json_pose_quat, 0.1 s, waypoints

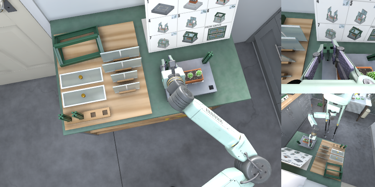R 852 -64 127, 79 4 -61, 10 -99 7, 19. Base. Camera 519 84 1035, 22 -2 -98, -8 -100 1
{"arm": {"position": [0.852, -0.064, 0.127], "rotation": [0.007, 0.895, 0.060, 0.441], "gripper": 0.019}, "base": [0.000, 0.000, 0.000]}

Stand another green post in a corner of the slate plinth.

{"arm": {"position": [0.855, -0.067, 0.125], "rotation": [-0.011, 0.903, 0.052, 0.426], "gripper": 0.009}}
